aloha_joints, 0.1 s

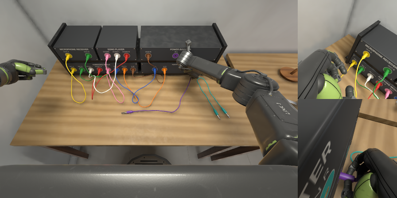R joints 66 22 -85 58 -143 80 -30, 645 -247 54, 44 12 -89, -6 -98 -16, 0, tips 16 38 105, 18 58 108, 6 45 63, -10 43 55, -22 42 50. L joints 77 99 -86 121 52 -38 117, 462 426 267, 55 -52 -65, -57 -81 17, 15, tips 17 -26 107, 17 -68 108, 6 -44 74, -10 -40 66, -21 -39 59. Torso joints 444. Base. Head 0 58. Camera 89 2 639, 53 0 -85, 0 -100 0
[1.338, 1.727, -1.507, 2.105, 0.907, -0.666, 2.045, 0.15, 0.017, -0.026, 0.107, 0.017, -0.068, 0.108, 0.006, -0.044, 0.074, -0.010, -0.040, 0.066, -0.021, -0.039, 0.059, 1.152, 0.391, -1.491, 1.017, -2.501, 1.397, -0.532, 0.00, 0.016, 0.038, 0.105, 0.018, 0.058, 0.108, 0.006, 0.045, 0.063, -0.010, 0.043, 0.055, -0.022, 0.042, 0.050, 0.444, 0.000, 0.000, 0.000, 0.002, 1.017]

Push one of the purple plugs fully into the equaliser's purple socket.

[1.338, 1.723, -1.507, 2.101, 0.907, -0.668, 2.045, 0.16, 0.017, -0.025, 0.107, 0.017, -0.068, 0.108, 0.006, -0.044, 0.074, -0.010, -0.040, 0.066, -0.021, -0.039, 0.059, 1.162, 0.362, -1.487, 0.950, -2.499, 1.366, -0.561, 0.00, 0.023, 0.065, 0.084, 0.026, 0.027, 0.083, 0.006, 0.045, 0.063, -0.010, 0.043, 0.055, -0.022, 0.042, 0.050, 0.444, 0.000, 0.000, 0.000, 0.002, 1.017]
